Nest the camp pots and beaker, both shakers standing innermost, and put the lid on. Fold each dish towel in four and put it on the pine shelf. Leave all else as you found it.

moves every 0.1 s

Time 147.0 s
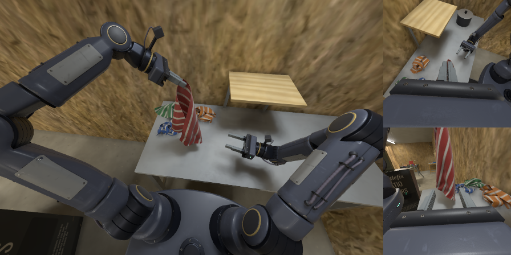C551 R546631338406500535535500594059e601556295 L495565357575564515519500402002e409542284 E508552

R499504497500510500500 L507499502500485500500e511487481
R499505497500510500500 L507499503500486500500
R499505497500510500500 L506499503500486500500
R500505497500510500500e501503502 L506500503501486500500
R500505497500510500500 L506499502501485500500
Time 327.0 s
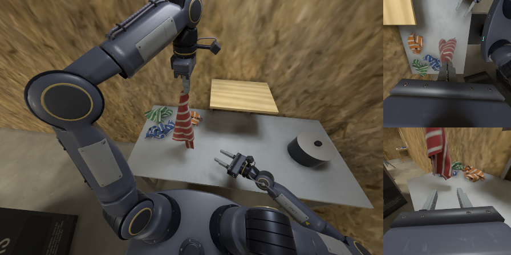C551 R537652328424521561563500578049e631642232 L497570353500600500479500402002e447533297 E508552

hold
hold
hold
hold
hold
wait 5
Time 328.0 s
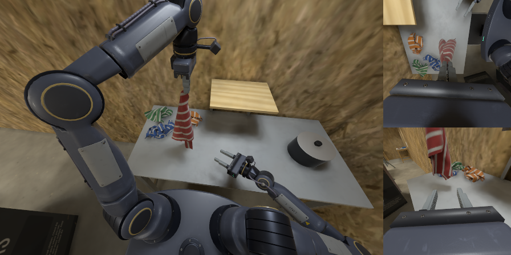C551 R537652328424521561563500578049e631642232 L497570353500600500479500402002e447533297 E508552

hold
hold
hold
hold
hold
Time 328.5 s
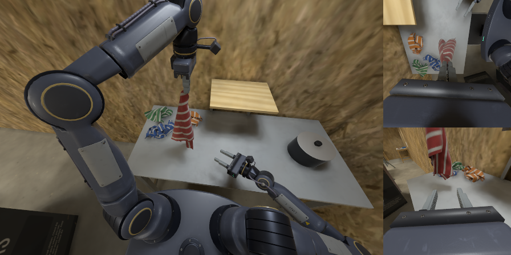C551 R537652328424521561563500578049e631642232 L497570353500600500479500402002e447533297 E508552

hold
hold
hold
hold
hold
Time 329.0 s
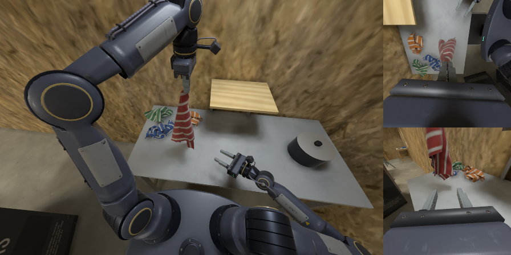C551 R537652328424521561563500578049e631642232 L497570353500600500479500402002e447533297 E508552

hold
hold
hold
R495500500499502500500e503495507
R489499501498502500496e505496514
R481497501497502501500e492523514
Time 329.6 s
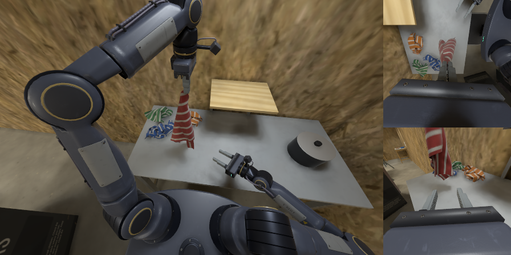C551 R534653329425522562564502577049e632641235 L497570353500600500479500402002e447533297 E508552

R477496503496504501500e475552512
R472495505494506500500e466563520
R466494507492507500500e460559537
R467495506492507500496e468541545
R480496504e493508537
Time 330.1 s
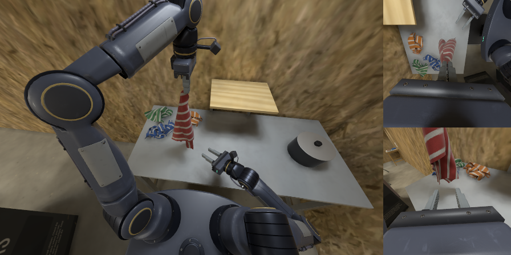C551 R520650331430528566570510570041e617667248 L497570353500600500478500402002e447533297 E508552

Re517479525
R500499499500501500500e526466518
Re524465517
Re520466516
R499500499e517467516
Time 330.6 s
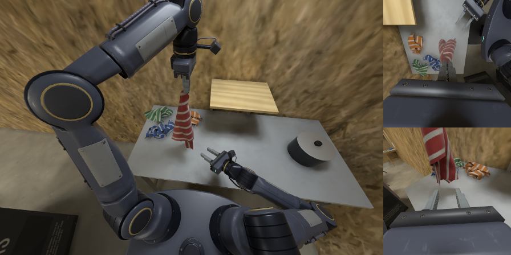C551 R519650331432529567572511569041e627653259 L497570353500600500479500402002e447533297 E508552

R499500499e514468516
Re512468516
R499500499500500500496e510470516
R489498501498502500500e499482532
R476496504495504500495
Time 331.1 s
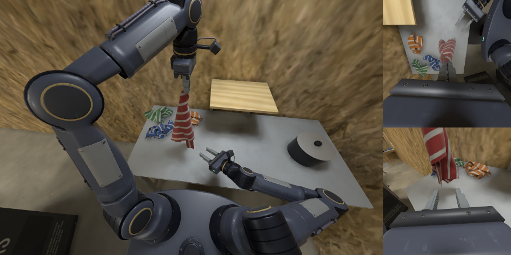C551 R516650332433530568573512567041e631639269 L497570353500600500479500402002e447533297 E508552

R472495504495505500500
R480497503496504500500
R490498500 L499499498
R496499499499501500500
hold
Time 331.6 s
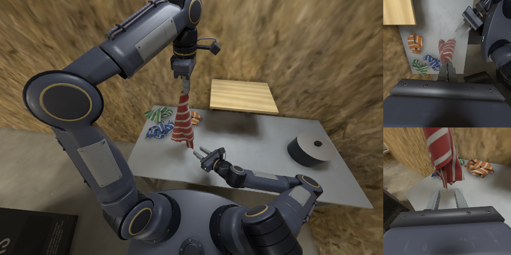C551 R509649333436534569576516563036e623644284 L497570353500600500479500402002e447533297 E508552

hold
hold
hold
hold
hold
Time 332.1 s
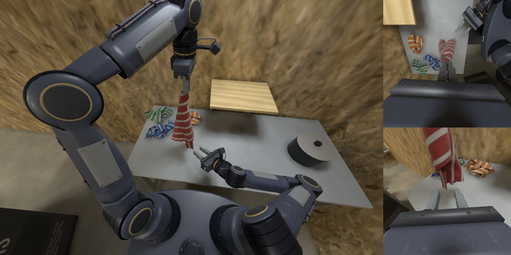C551 R509649333436534569576516563036e623644284 L497570353500600500479500402002e447533297 E508552

hold
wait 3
R498500501
R496502504500500500497
R492504507
R490505509
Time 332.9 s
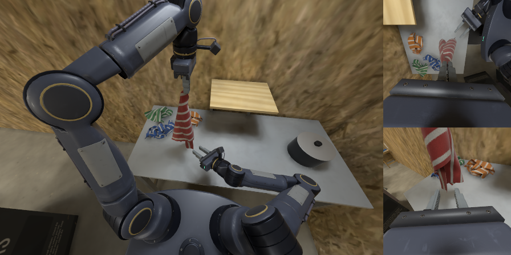C551 R508650335436534569576516563036e621645286 L497570353500600500479500402002e447533297 E508552

R488505511
R489505512500500499496
R489505511
R490505509500500500492
R493503506
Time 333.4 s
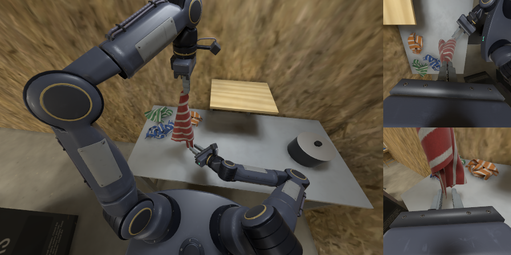C551 R503653340436534569576515563023e616647292 L497570353500600500479500402002e447533296 E508552

R496502503
hold
hold
R500499499
R500499499500500500491
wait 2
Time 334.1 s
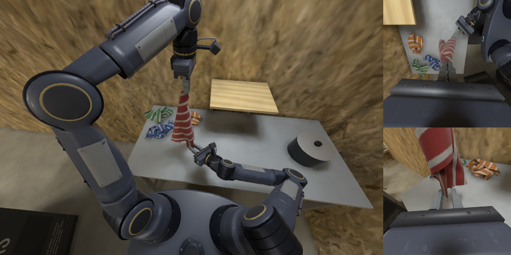C551 R501653342436534569576516563017e615648293 L497570353500600500479500402002e447533296 E508552

hold
R500499499500500500494
hold
hold
hold
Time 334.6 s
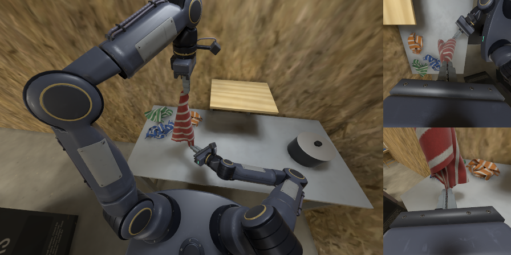C551 R501653342436534569576516563003e615647293 L497570353500600500479500402002e447533296 E508552

R499500499500500500495
hold
hold
hold
hold
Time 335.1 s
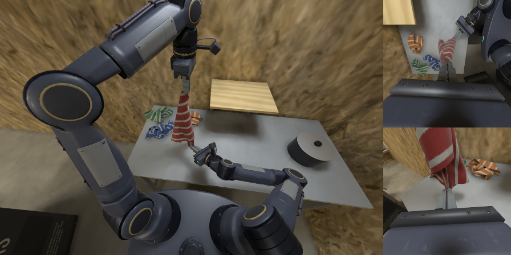C551 R501654342436534569576516563002e615648293 L497570353500600500479500402002e447533296 E508552

hold
hold
hold
hold
hold
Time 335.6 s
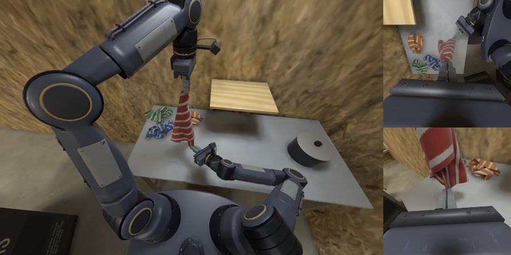C551 R501654342436534569576516563002e615648293 L497570353500600500479500402002e447533296 E508552

hold
R501499499500499499500 L499500499500501500500
R502498499500498498500 L499501499500504500500
R505497499500497498500 L498502500500509500500
R507497500500496497500 L497503500501514500500
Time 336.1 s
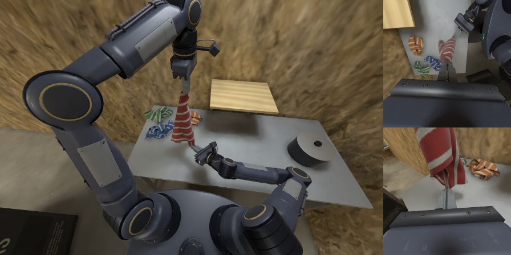C551 R503653342435536567575514565002e617644293 L497571353500600500470500405002e447533297 E508552

R509496500499495496500 L496504500501517500500
R509496499499494496500 L496505500500519500500
R510496499500494496500 L496505500500519500500
R511496500500494496500 L496505500500520500500
R510495499499494496500 L496505500500519500500
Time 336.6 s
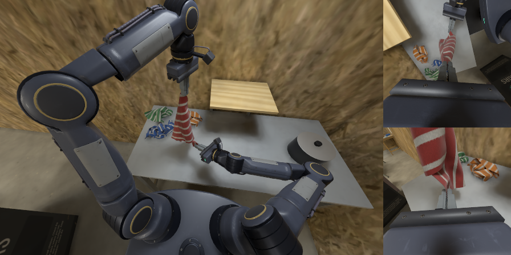C551 R508651342431541560569510572002e624628292 L495574354500600500440500420002e444533297 E508552

R510495499499494496500 L496505501500519500500
R509495499500494495500 L497505501500519500500
R510496499500494495500 L496505500500519500500
R510496499499494496500 L496505500500519500500
R510496500499494496500 L496505500500519500500e495504504
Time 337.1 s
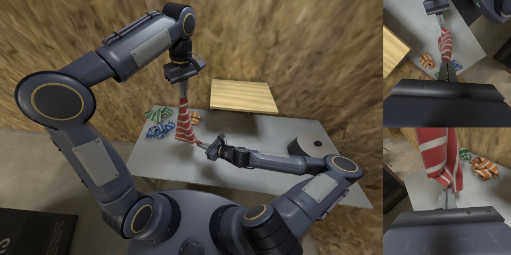C551 R513649342429547553562506578002e628606290 L493577355500600500419500441002e442534297 E508552

R510495500500493496500 L496505501500520500500
R510495499500493495500 L496505501500520500500
R510496499499494496500 L496505500501519500500
R510496499499494496500 L496505500501519500500
R510496499499494496500 L496505500500519500500
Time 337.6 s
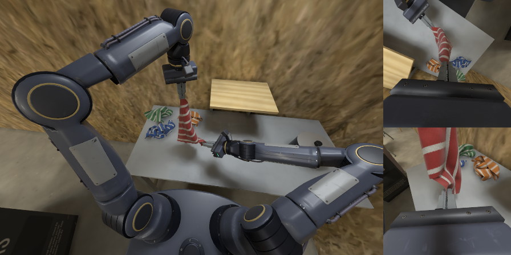C551 R519647342427553543552503585002e625581287 L491579356500600500403500476002e440535298 E508552

R510495500500494495500 L496505501500519500500
R510495500500494495500 L496505501500520500500
R511494501499495495500 L496505501500519500500
R512491502498495494500 L496506501501519500500
R513489504498495493500 L496507501501519499500
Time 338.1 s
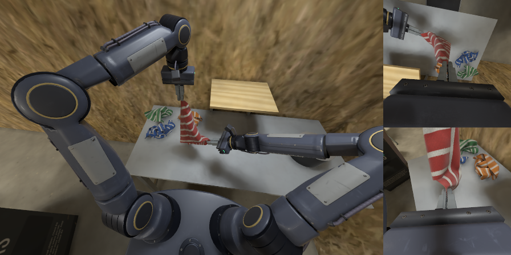C551 R525644343428560536544500590002e611558284 L490583357500600501400500510002e438535299 E508552

R512486504498495492500 L495509502501520499500
R513486504498496492500 L495510504502520498500
R513486505498497492500 L495511504502519498500
R513486505497496491500 L496510504502519497500
R513486505497496491500 L496511504502519497500
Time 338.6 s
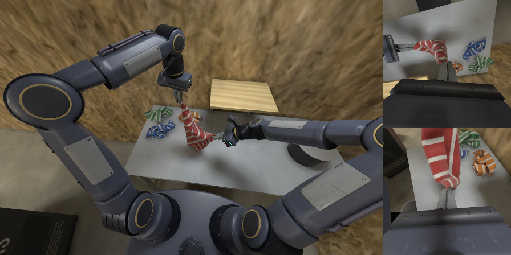C551 R531637346435570529538498592002e595542279 L488588359504600502408502540002e435536298 E508552

R514486506497496492500 L495511504502519497500
R514486506498496492500 L496511504502519498500e491504503
R514485505498496491500 L496510504502519498500e491505504
R513485505498496491500 L496511504502519498500
R513486505497496492500 L495511503502519497500
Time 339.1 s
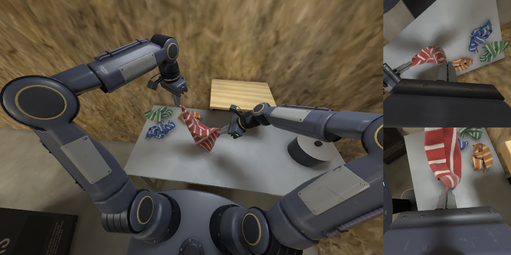C551 R539629349445581521531496595002e588536276 L486594362510599504429504571002e431538299 E508552

R514486505497496492500 L496511504502519497500
R514486505497496492500 L495511504502519498500
R514485505498496492500 L496511504502519498500
R514485506498496492500 L496511503502519498500
R513485505498496492500 L496511503502518497500
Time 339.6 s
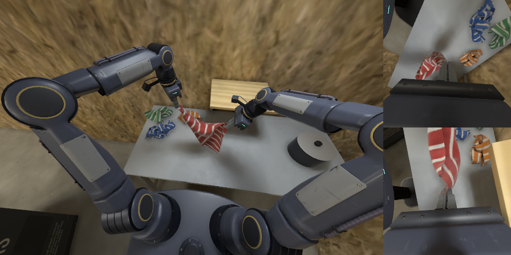C551 R546622353456589514524497597002e585535275 L484600364515599503457504590002e427540300 E508552

R513486505497496492500 L495511503502519497500
R514486505497496492500 L495510503502519497500
R514485506497496491500 L496511504502519498500
R514485505498496491500 L496511504502519498500
R514485505498496492500 L496511503502519498500
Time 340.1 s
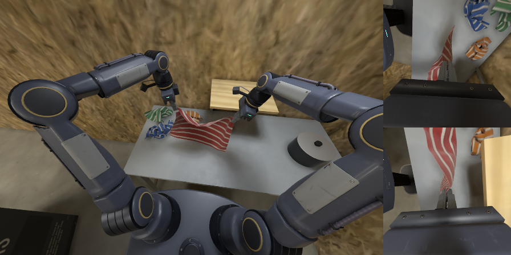C551 R552616356468594507517498598002e583535278 L482606366519598500486503599002e424543303 E508552

R513485505498496493500 L495510503502518498500
R512487505498497493500 L496509502502516498500
R509490503498498494500 L497506502502512498500
R506494501499498496500 L498503500501507499500
L499501499500504500500
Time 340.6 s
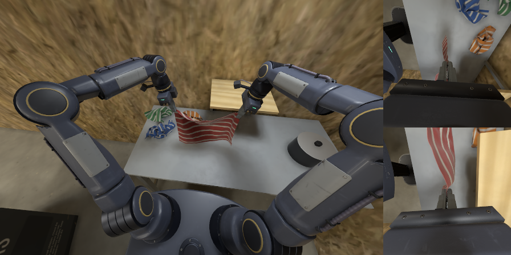C551 R558610358478598503512500599002e581535280 L480610368522597498511500599002e421546305 E508552

R501498499 L500500499
hold
R500499499
hold
hold
